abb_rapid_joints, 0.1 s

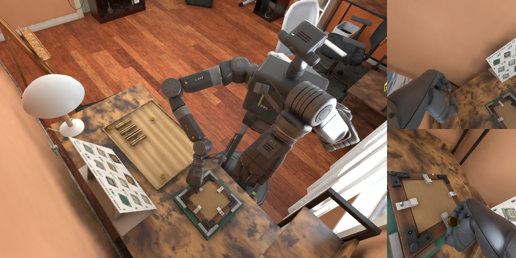R joints 72 45 -101 109 31 -51 67, 457 -128 53, 0 1 -100, 93 36 0, 10, tips 17 29 106, 18 64 108, 7 45 66, -10 42 59, -22 41 53. L joints 121 -1 -56 32 65 -98 18, 581 34 621, 0 0 -100, -97 25 0, 6, tips 17 -32 106, 18 -62 108, 6 -43 74, -10 -41 66, -22 -39 59. Torso joints 319. Base. Camera 893 35 1145, -53 -27 -81, -56 82 8
T_ROB_R: MoveAbsJ [71.6,44.7,-101.5,109.3,31.5,-50.8,67.0], vmax, fine, tool0;
T_ROB_R: g_MoveTo 10.0;
T_ROB_R: Set_thumb [17.5,29.1,106.3];
T_ROB_R: Set_index [18.2,63.5,107.8];
T_ROB_R: Set_middle [6.6,44.6,66.1];
T_ROB_R: Set_ring [-10.1,41.6,59.0];
T_ROB_R: Set_little [-21.8,41.0,53.5];
T_ROB_L: MoveAbsJ [121.5,-1.0,-55.8,32.5,64.7,-98.1,17.7], vmax, fine, tool0;
T_ROB_L: g_MoveTo 5.7;
T_ROB_L: Set_thumb [17.2,-32.0,106.1];
T_ROB_L: Set_index [17.7,-62.1,108.4];
T_ROB_L: Set_middle [6.5,-43.4,74.3];
T_ROB_L: Set_ring [-9.7,-40.5,66.3];
T_ROB_L: Set_little [-21.7,-38.6,59.3];
Set_torso [319.1];
Set_base [0.0,0.0,0.0];

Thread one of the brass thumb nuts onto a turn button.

T_ROB_R: MoveAbsJ [71.6,44.2,-101.4,108.8,31.6,-50.7,66.9], vmax, fine, tool0;
T_ROB_R: g_MoveTo 6.1;
T_ROB_R: Set_thumb [17.5,30.1,105.3];
T_ROB_R: Set_index [18.2,59.5,105.8];
T_ROB_R: Set_middle [6.6,44.6,65.1];
T_ROB_R: Set_ring [-10.1,42.6,57.9];
T_ROB_R: Set_little [-21.5,41.0,52.0];
T_ROB_L: MoveAbsJ [121.5,-1.0,-55.8,32.5,64.7,-98.2,17.7], vmax, fine, tool0;
T_ROB_L: g_MoveTo 5.6;
T_ROB_L: Set_thumb [16.8,-32.0,106.6];
T_ROB_L: Set_index [17.4,-61.8,108.3];
T_ROB_L: Set_middle [6.5,-43.4,74.5];
T_ROB_L: Set_ring [-9.7,-40.6,66.2];
T_ROB_L: Set_little [-21.5,-38.6,59.3];
